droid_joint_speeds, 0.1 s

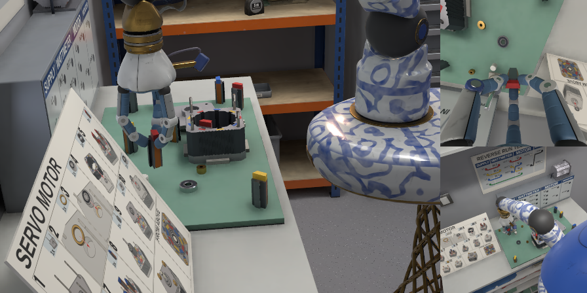R joints -42 31 -28 91 16 62 -63, 516 192 137, 1 1 -100, 28 96 1, 16, tips 0 -18 146, 13 8 147, -13 7 146. Torso joints 536. Base. Camera 451 1180 583, -4 -90 -43, -100 7 -5

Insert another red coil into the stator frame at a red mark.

[-0.09, -0.37, -0.32, 0.27, -0.08, 0.14, 0.80, 0.99, 0.000, 0.010, -0.005, -0.005, -0.005, -0.010, 0.007, -0.009, -0.006, -0.002, 0.000, 0.000, 0.00]
